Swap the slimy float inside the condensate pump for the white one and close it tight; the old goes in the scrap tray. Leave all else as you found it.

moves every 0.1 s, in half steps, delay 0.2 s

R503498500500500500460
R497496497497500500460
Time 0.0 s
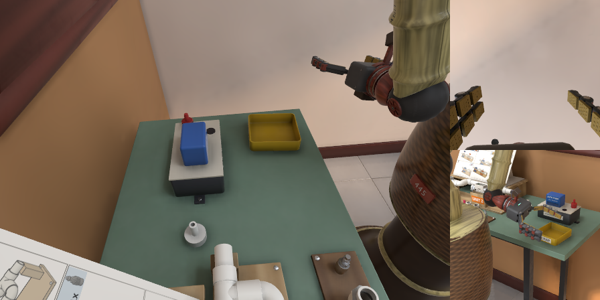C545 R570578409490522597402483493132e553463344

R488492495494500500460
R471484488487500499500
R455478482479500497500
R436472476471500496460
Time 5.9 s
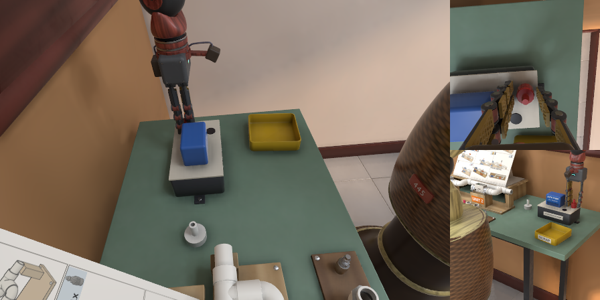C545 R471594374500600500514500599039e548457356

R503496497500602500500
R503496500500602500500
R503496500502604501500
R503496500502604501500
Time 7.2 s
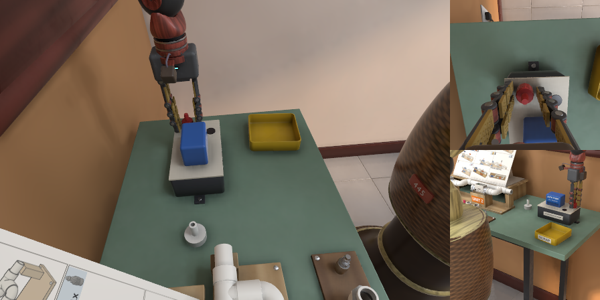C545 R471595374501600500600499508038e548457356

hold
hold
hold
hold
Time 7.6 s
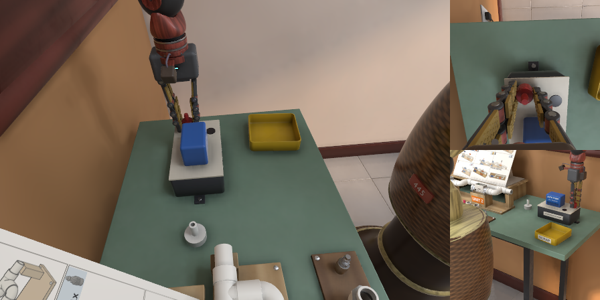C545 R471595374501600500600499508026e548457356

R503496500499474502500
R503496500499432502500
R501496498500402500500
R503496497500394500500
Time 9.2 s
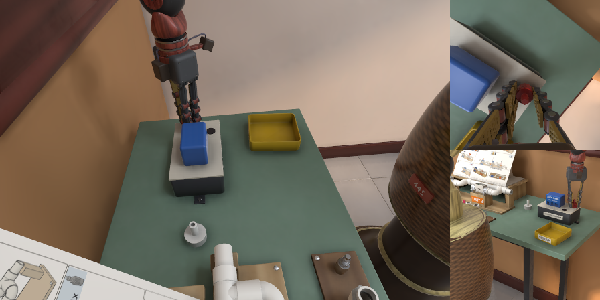C545 R471594375500600500422500562025e549457356

R504496495501394498500
R504496495501394498500
R504496495498392499500
R504496495500392497500
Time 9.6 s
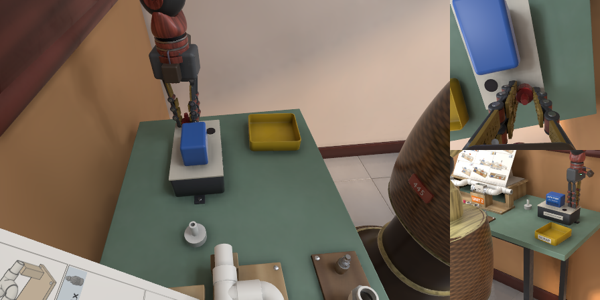C545 R470594374499600500400499492025e549457356

R505496497501392498500
R505496497501394498500
R505496497501420498500
R505496497501460498500
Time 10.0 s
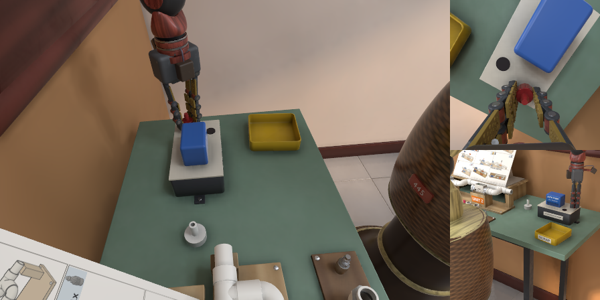C545 R470594374499600500434499425025e549457356

hold
hold
R503496497500500500500
hold
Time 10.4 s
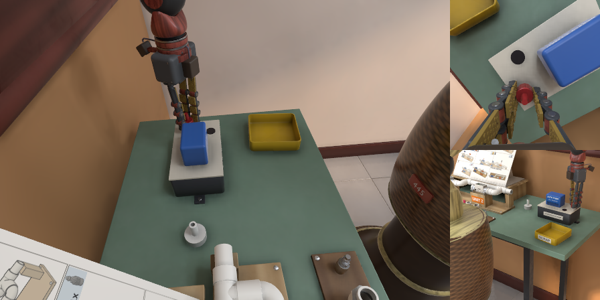C545 R470594374499600499457499410025e549457356

hold
hold
hold
R501496498500500500500
hold
hold
hold
R501496498500500500511
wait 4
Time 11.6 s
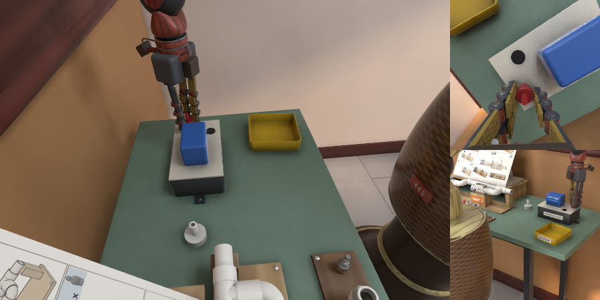C545 R470594374499600499457499410025e549457356

hold
hold
R504496498
R504496498500514500500
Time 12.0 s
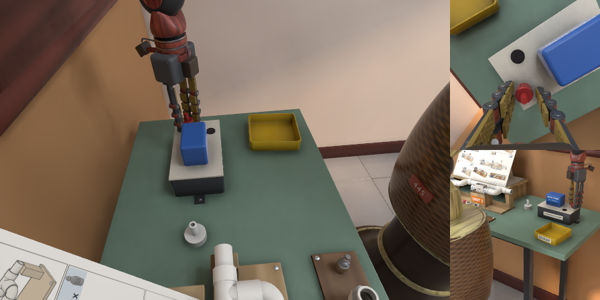C545 R470594374499600499457499410037e549457356

R505496497501552498500
R505496497501588498500
R504496498500608500500
R503496500500616500500
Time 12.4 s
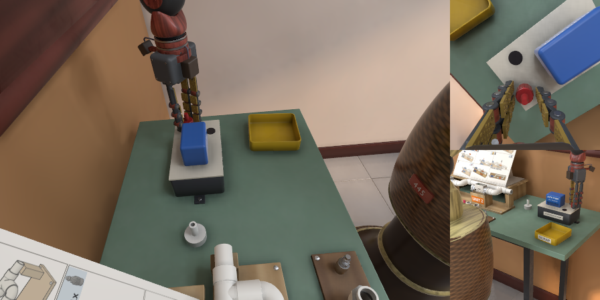C545 R471594374500600500437500422037e549457356

R503496500500618500500
R503496497502618501500
R503496497502618501500
R503494497500618500500
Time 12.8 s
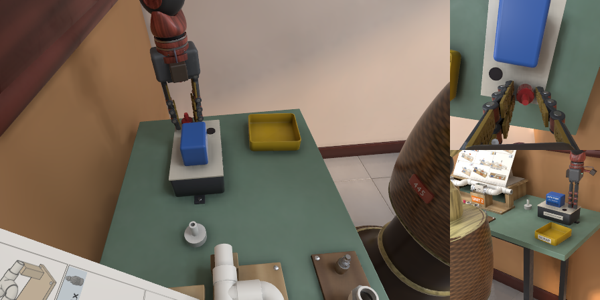C545 R471594374500600500400500492037e549457356

R501496498500618500500
R501496498500618500500
R501498498500618500500
R503496500500618500500
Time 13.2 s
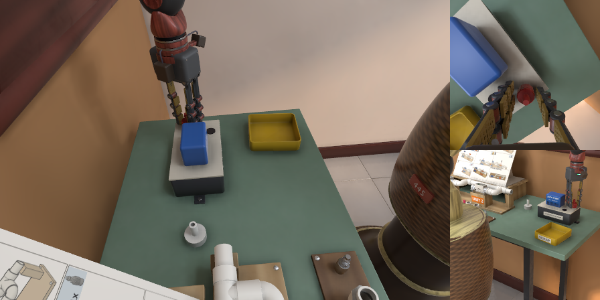C545 R471594374500600500427500568037e549457356

R503496500500618500500
R501496498502618501500
R501496498502618501500
R503496497500618500500
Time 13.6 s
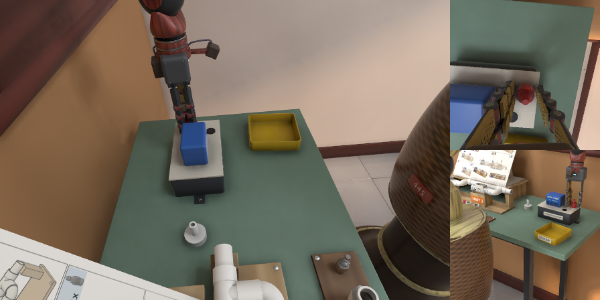C545 R471594374500600500502500600037e549457356

R503496500499618502500
R503496500500618500500
R503496500500618500500
R503496497500618500500
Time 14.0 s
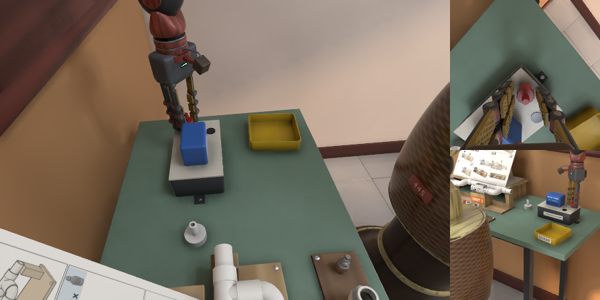C545 R471594374500600500576500566037e549458356

R503498497500618500500
R503496497502616501500
R501496498502616501500
R501496498502618501500
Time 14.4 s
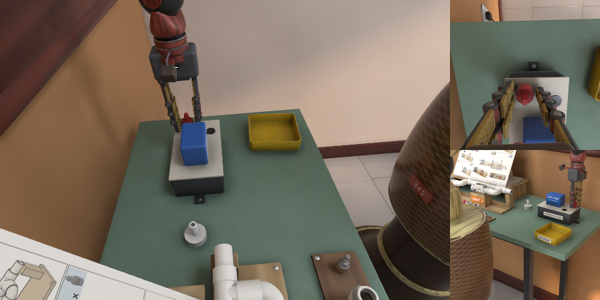C545 R470594374501600500599499488037e549458356

R501496498499618502500
R501496498499618502500
R503494500500618500500
R501494498500610500500
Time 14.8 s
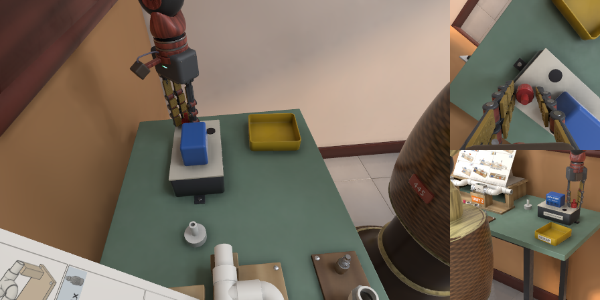C545 R470594374500600499558500419037e549458356

R501496498502572501500
hold
hold
R503496497500500500500
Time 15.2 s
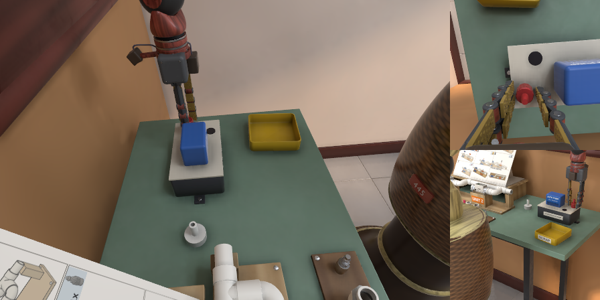C545 R470594374500600500499500400037e549458356

hold
hold
R503496500500500500463
hold
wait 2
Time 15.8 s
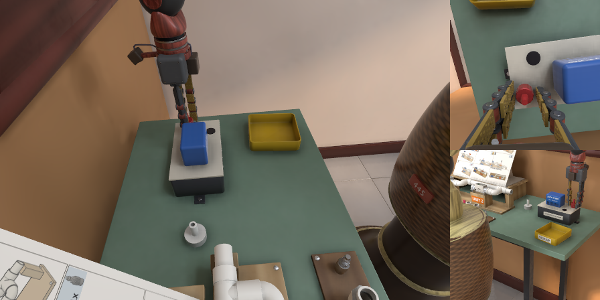C545 R471594374500600500498500400036e549458356

hold
hold
hold
hold
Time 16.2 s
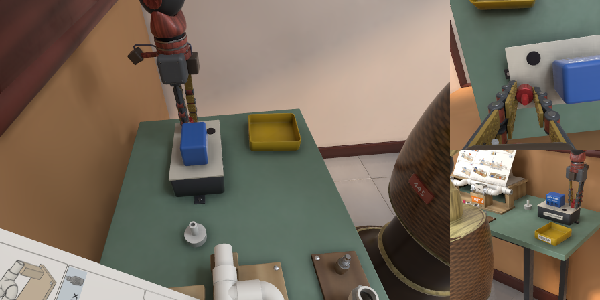C545 R471594374500600500498500400026e549458356

R501496498500492500500
R501496498500452500500
R501496498500410500500
R501496498500388500500
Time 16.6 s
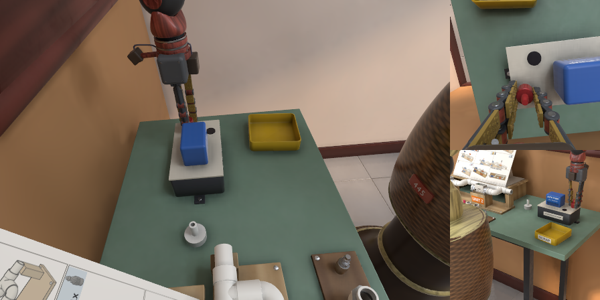C545 R471594374500600500511500401025e549458356

R501496498500384500500
R501496498500382500500
R501496498500382500500
R501496498500382500500
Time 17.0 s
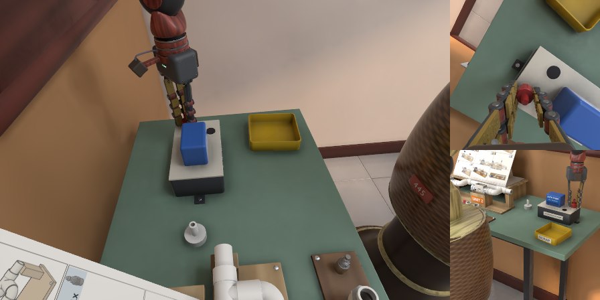C545 R471594374500600500579500439025e549458356

R501496498500382500500
R501496498500382500500
R501496498500382500500
R501496498500382500500
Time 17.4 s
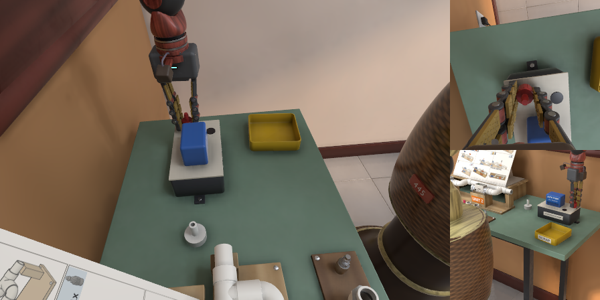C545 R471594374500600500598500518025e549458356

R501496498500382500500
R501496498500382500500
R501496498500382500500
R503496497500382500500
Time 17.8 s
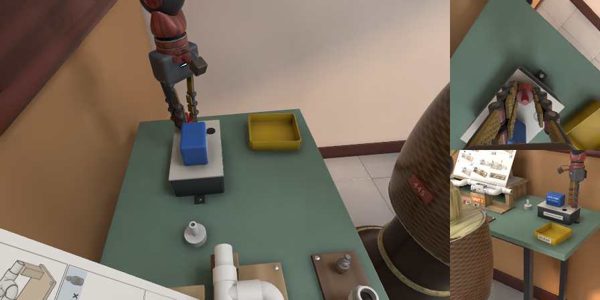C545 R471594374500600500553500585025e549458356

R503496497501382498500
R503496497501382498500
R503496497500382500500
R503496497500380500500
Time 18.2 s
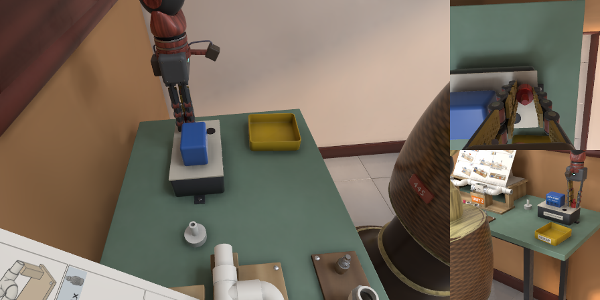C545 R471594374500600500473500596025e549458356

R503496497500380500500
R503496497500382500500
R503496497500382500500
R503496497500382500500
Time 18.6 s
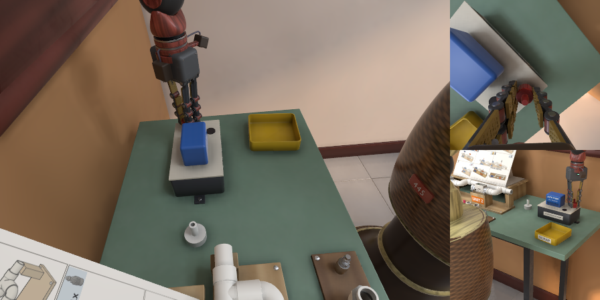C545 R470594374500600500410500544025e550458356

R503496497500382500500
R503496497500382500500
R503496497500382500500
R503496497500382500500
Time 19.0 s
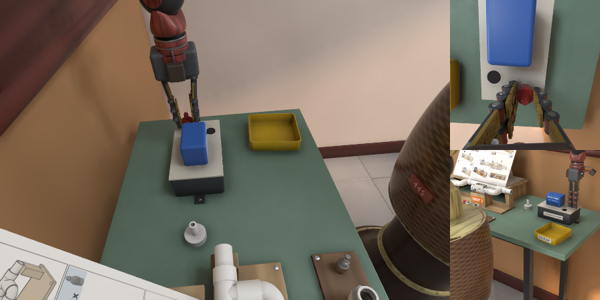C545 R470594374500600500407500463025e550458356

R503496497500390500500
R501496498500428500500
hold
hold
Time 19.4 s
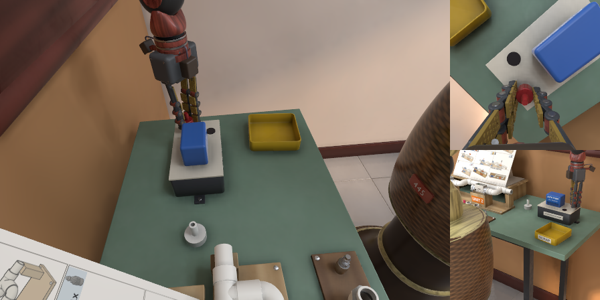C545 R470594374500600500455500411025e550458356

R503496497500500500500
hold
hold
R503496497500502500511
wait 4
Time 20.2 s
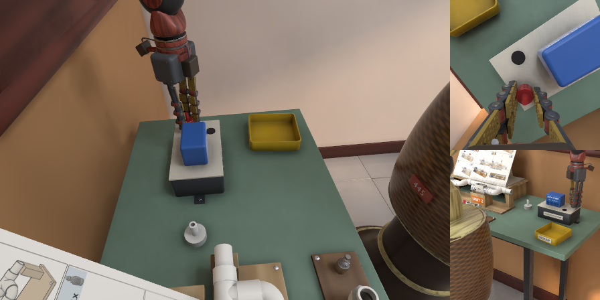C545 R471594374500600500457500410025e550458356

R503496500
R503496500500508500500
R503496500500546500500
R503496500500588500500
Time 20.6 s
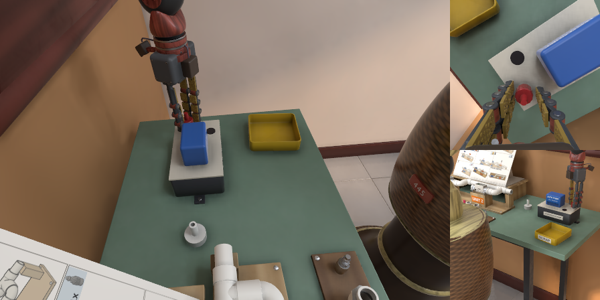C545 R470594374500600500456500410036e550458356

R503496500502612501500
R503496497502618501500
R503496497500618500500
R503496497500618500500
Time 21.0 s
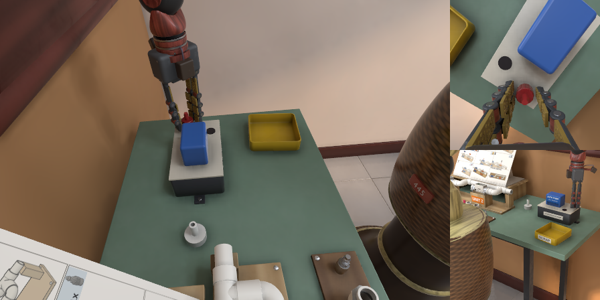C545 R470594374500600500412500452036e550458356

R503496500500618500500
R501496498502618501500
R501496498502618501500
R501496498500618500500
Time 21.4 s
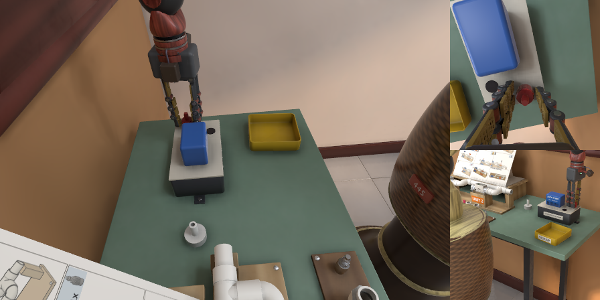C545 R471594374500600500406500533036e550458356

R503496500500618500500
R503496500500618500500
R503496497500618500500
R501496498500618500500
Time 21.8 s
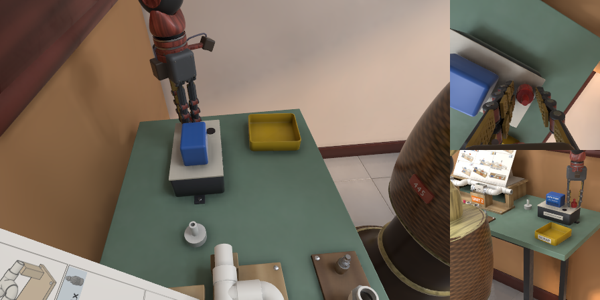C545 R470594374501600500461500592036e550459356

R501496498502618501500
R503496500502618501500
R504496498500618500500
R504496498499618502500
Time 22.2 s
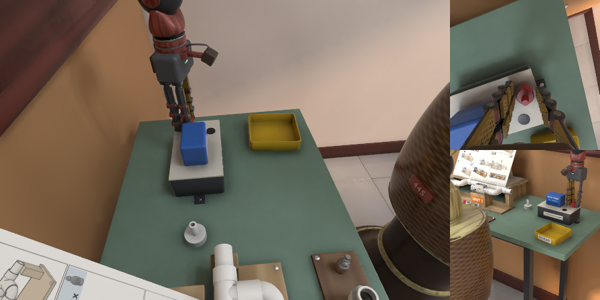C545 R470594374500600500542500591036e550459356

R503498497500618500500
R503496497500618500500
R503496497500618500500
R503496500502618501500
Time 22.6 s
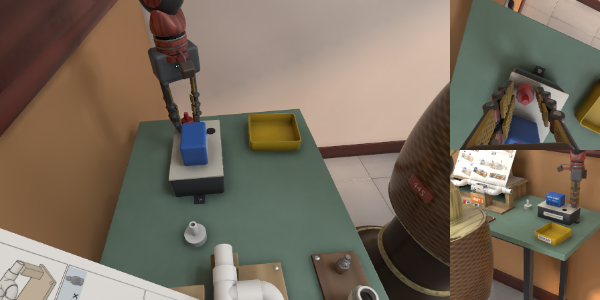C545 R470594374501600500596499529036e550459356

R503498500502618501500
R501496498500618500500
R503496497500618500500
R501496498502618501500
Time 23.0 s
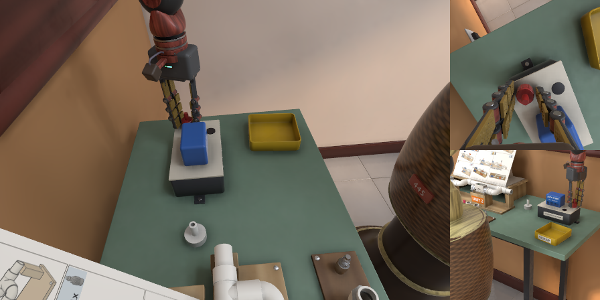C545 R470594374500600500586500449036e550459356

R503496497502616501500
R501494498500610503500
R503496500499572502500
R503496500
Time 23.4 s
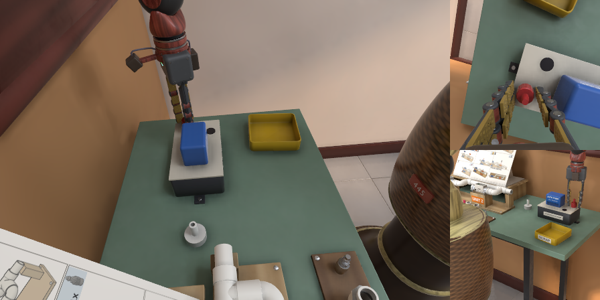C545 R470594374500600500520500402036e550459356

R501496498500504500500
hold
R503496497
hold
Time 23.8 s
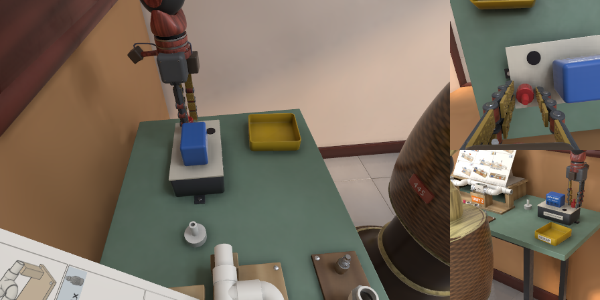C545 R470594374500600500498499400036e550459356

hold
R503496500500500500463
hold
hold
hold
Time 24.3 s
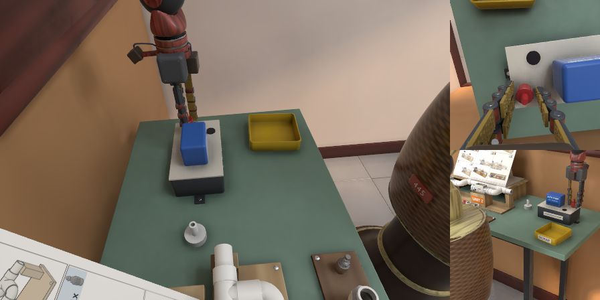C545 R470594374500600500498500400036e550459356

hold
hold
hold
hold
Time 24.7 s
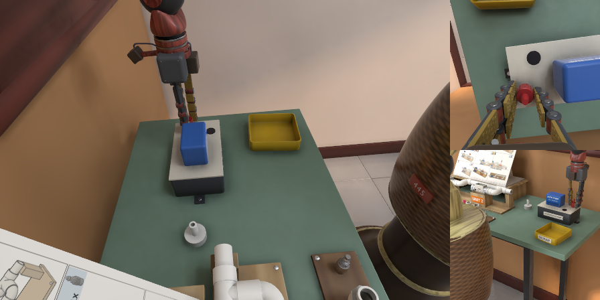C545 R470594374500600499498499400026e550459356

hold
hold
R501496498500476500500
R501496498502430501500
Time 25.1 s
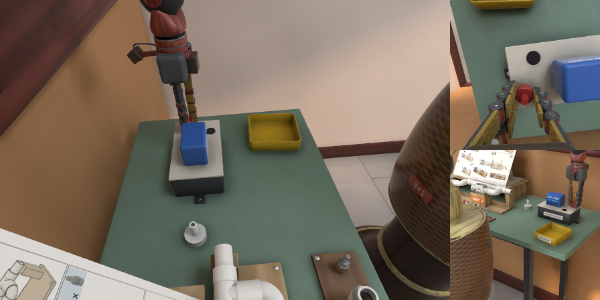C545 R470594374500600499499499400025e550459356

R503496500502396501500
R503496500500384500500
R503496500500382500500
R501496498502382501500
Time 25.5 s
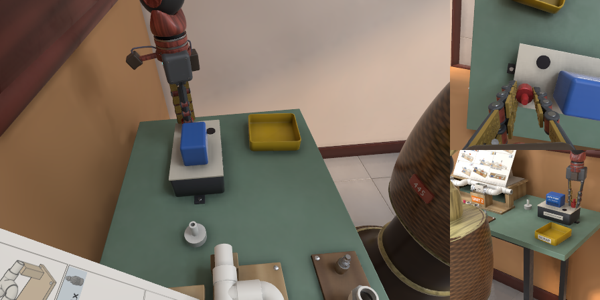C545 R470594374500600499548499412025e550459356

R501496498502382501500
R501496498500382500500
R501496498500382500500
R501496498500382500500
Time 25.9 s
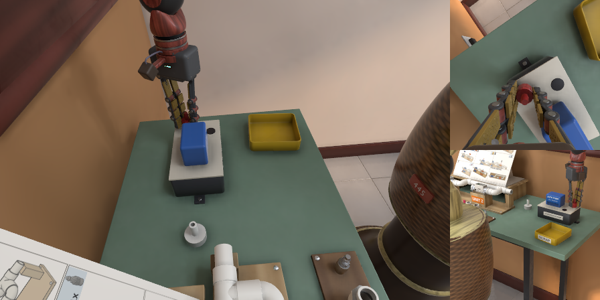C545 R471594374500600500597500477025e550459356

R501496498500382500500
R501496498500382500500
R501496498500382500500
R501496498500382500500
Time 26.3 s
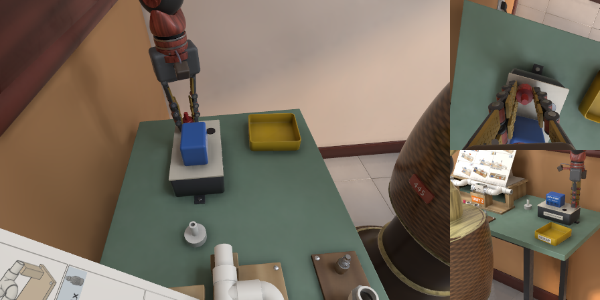C545 R471594374501600500583500556025e550459356

R500496497500382500500
R500496497500382500500
R500496497500382500500
R500496497500382500500
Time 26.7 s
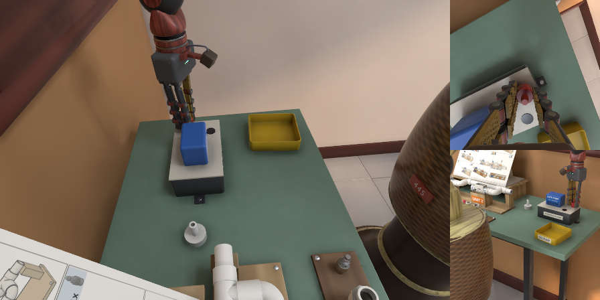C545 R471594374500600500514500599025e550459356

R500496497500382500500
R500496497500382500500
R501496496500382500500
R503496497500380500500
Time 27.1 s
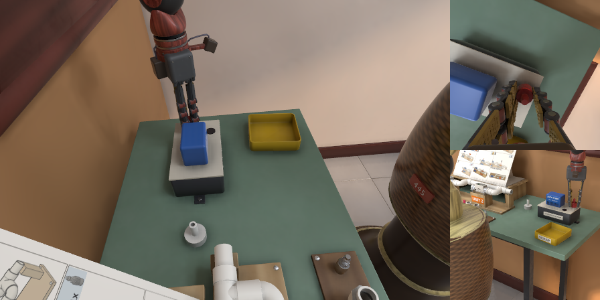C545 R471594374500600500436500577025e551459356

R503496497500380500500
R503496497500382500500
R503496497500382500500
R503496497500382500500
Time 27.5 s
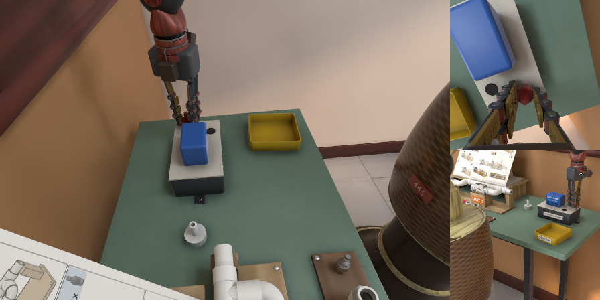C545 R470594374500600500400500503025e551459356

R503496497500382500500
R503496497500382500500
R503496497500408500500
R503496497500452500500
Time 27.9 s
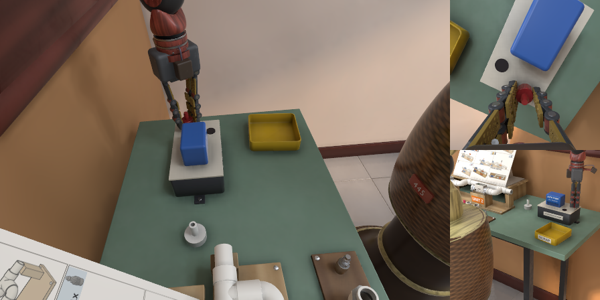C545 R470593374500600500430500428025e551459356

hold
R503496497500498500500
hold
hold
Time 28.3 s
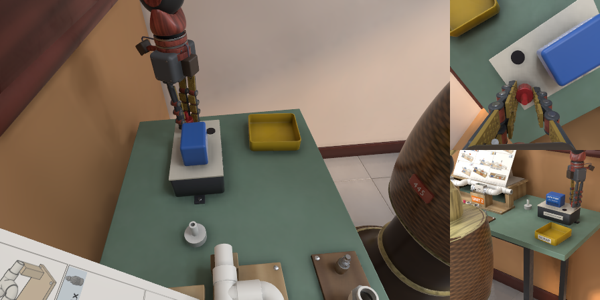C545 R470593374500600500456500410025e551459356

R503496500500500500511
hold
hold
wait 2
R503496497
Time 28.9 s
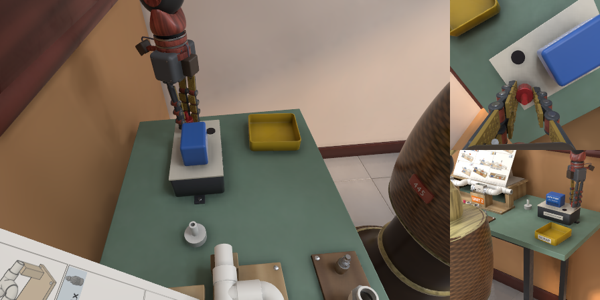C545 R470593374500600500457499410029e551459356

hold
hold
R503496500500526500500
R503496500500570500500
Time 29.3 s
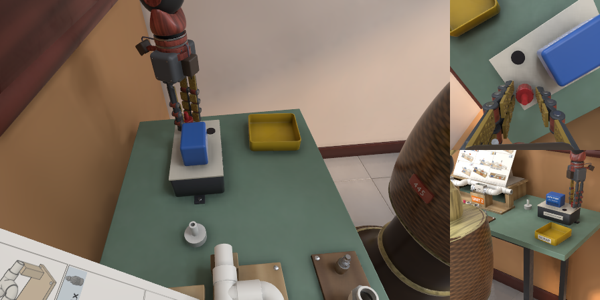C545 R470593374500600499457499410036e551459356

R501496498502604501500
R501496498502616501500
R503496497500618500500
R504496498500618500500
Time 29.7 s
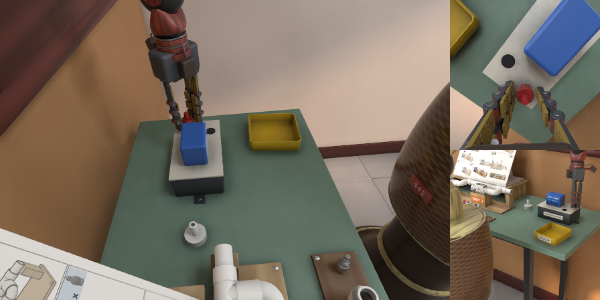C545 R470593374499600500418500443036e551459356

R503496500500618500500
R501496498500618500500
R501496498500618500500
R503498497500618500500
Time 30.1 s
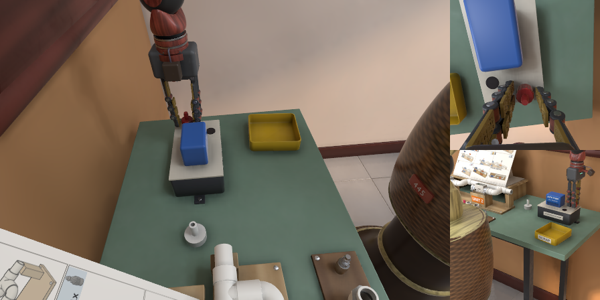C545 R470593374500600500403500523036e551459356

R504498498500618500500
R503496500500618500500
R501494498500618500500
R501496498500618500500
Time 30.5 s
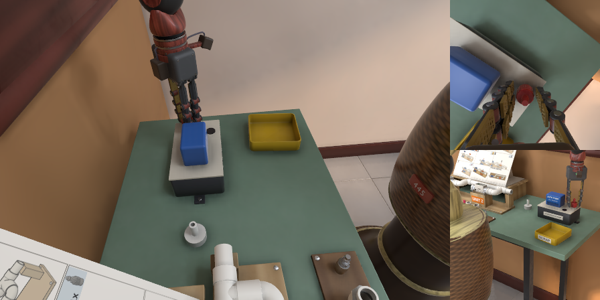C545 R470594374500600500452500588036e551459356

R503496497500616500500
R503496500502618501500
R501496498502618501500
R503496497500618500500
